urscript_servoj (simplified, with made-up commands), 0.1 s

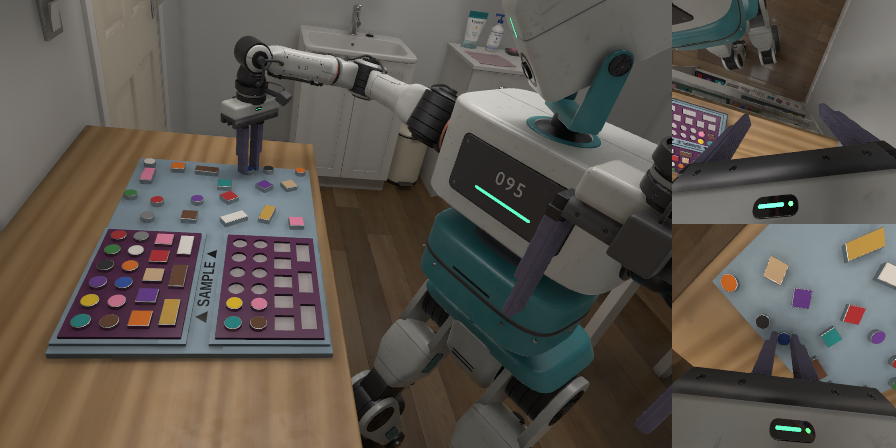R joints 114 108 -103 107 -94 102 -108, 276 -563 31, 0 0 -100, 95 30 0, 25. L joints 146 51 -105 112 133 -104 62, 320 220 264, 0 0 -100, 0 100 0, 128. Torso joints 302. Base. Camera 690 287 562, -53 -62 -58, -82 55 15
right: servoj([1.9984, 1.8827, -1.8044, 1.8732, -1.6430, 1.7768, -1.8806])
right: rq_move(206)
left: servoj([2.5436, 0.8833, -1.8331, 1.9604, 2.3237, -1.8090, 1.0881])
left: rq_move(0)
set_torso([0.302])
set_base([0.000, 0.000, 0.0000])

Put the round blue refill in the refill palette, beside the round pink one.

right: servoj([2.0004, 1.8781, -1.7929, 1.8735, -1.6377, 1.7894, -1.8765])
right: rq_move(222)
set_base([0.000, 0.000, -0.0001])
